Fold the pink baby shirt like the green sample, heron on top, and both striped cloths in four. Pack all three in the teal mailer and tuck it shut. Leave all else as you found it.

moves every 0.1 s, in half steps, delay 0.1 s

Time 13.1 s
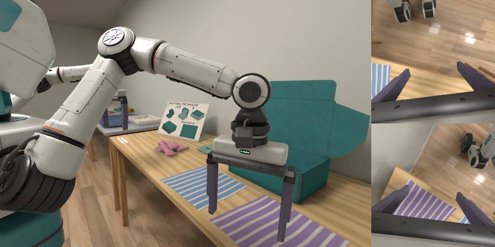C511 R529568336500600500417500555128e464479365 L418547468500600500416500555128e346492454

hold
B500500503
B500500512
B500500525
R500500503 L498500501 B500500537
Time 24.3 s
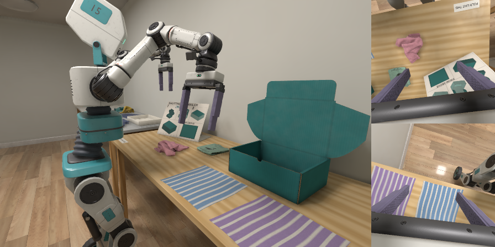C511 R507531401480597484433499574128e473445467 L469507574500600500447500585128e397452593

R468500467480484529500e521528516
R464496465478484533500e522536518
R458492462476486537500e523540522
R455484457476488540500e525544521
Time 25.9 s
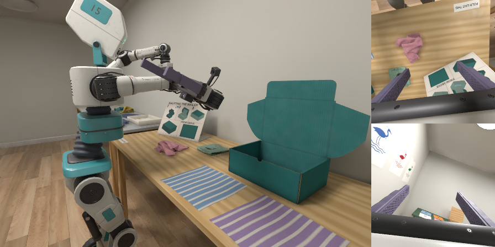C511 R481479384435449444446479581128e488498485 L469507574500600500447500585128e397452593

R575418579440494562500e489594506
R593440592439490565500e482592507
R606464604438488566500e479596499
R611492611436488567500e475598492
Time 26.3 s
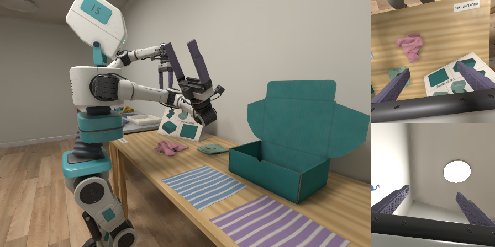C511 R501465403475406475447491585128e484518487 L469507574500600500447500585128e397452593

R610522609436490567500e475598479
R604544599438494566500e476594468
R586560577437500562500e481594448
R564560546432506556500
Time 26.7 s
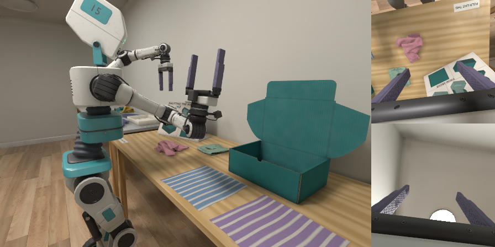C511 R523474424525405521445503583128e479539480 L469507574500600500447500585128e397452593

R539546512431514546500
R515522490435518535500e504566378
R500504484439520524500e504548373
R496494488443520518500e502532372
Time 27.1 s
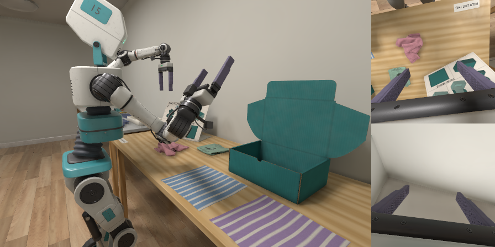C511 R528480424554437555451530582128e479554454 L469507574500600500447500585128e397452593

R495492494441518517500e499518372
R495492504441518517500e495504370
R501496520439516517500e491492375
R508506548433512516500e491478381
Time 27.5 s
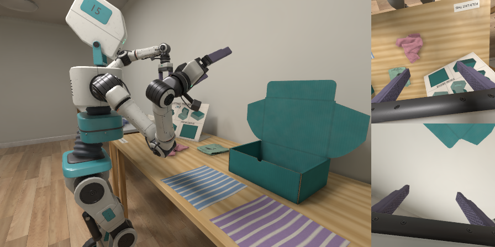C511 R528479424568469567455554571128e478556432 L469507574500600500447500585128e397452593

R515520575430506516500e493468400
R521536592436498513500
R521548599445492511500
R517558600451488506500e508478478
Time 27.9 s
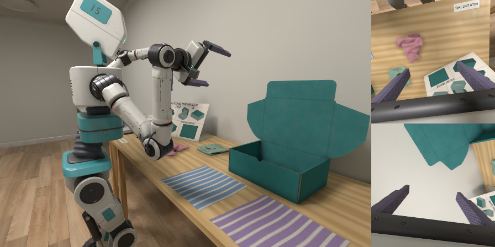C511 R532484441571514570448577538128e476549410 L469507574500600500447500585128e397452593

R509564596455486505500e510482490
R502572591455486505500e510482490
R499578584455486505500e510482490
R494582578458484506500e509482492
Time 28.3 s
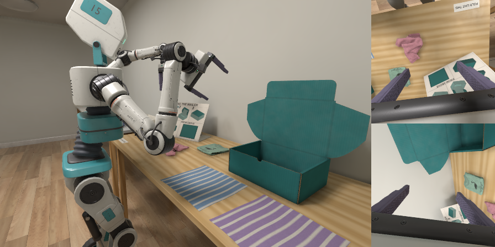C511 R534502464561546564441581499128e479543405 L469507574500600500447500585128e397452593

R485582574461482506500e509484495
R476576571467480504500
R467566573471478503500
R459554580478474505500e521482514
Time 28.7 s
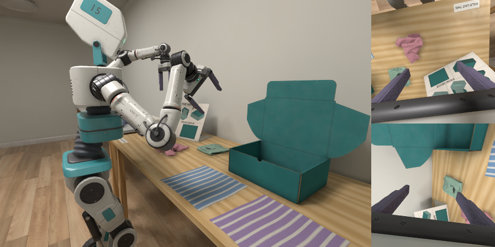C511 R530520480550565557440574469128e481539405 L469507574500600500447500585128e397452593

R450538585487472506500e525480518
R441524589492472506500e529478526
R430514591495470507500e531476532
R423506589498470507500e531472534
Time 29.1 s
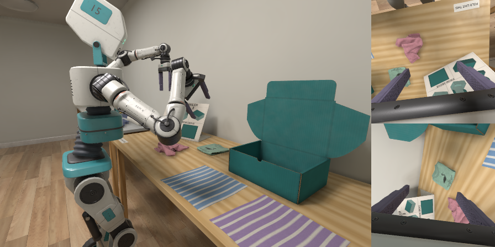C511 R518527499535573559445567450128e487534410 L469507574500600500447500585128e397452592

R421504583498470507500e529470536
R419504574496470508500e528466534
R420508563495474509500e527462533
R421510552494476508500e524462529
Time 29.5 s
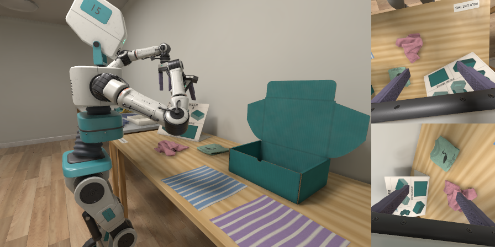C511 R501529515519577561453561437128e494526417 L469507574500600500447500585128e397452593

R423514542491478508500e523462528
R428518533488480507500e521454529
R437522523488482507500e516456526
R442526514485486507500e515458519
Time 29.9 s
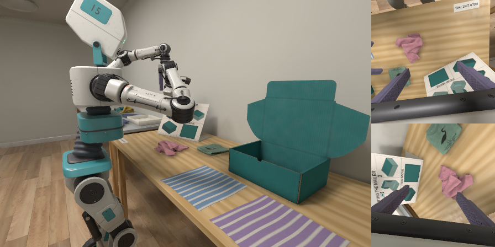C511 R485534522506583555460553425128e499517423 L469507574500600500447500585128e397452593

R447528505484488505500e512456521
R455530498484490505500e510456512
R461530493484494505500e507454512
R467530488483496504500e506456513
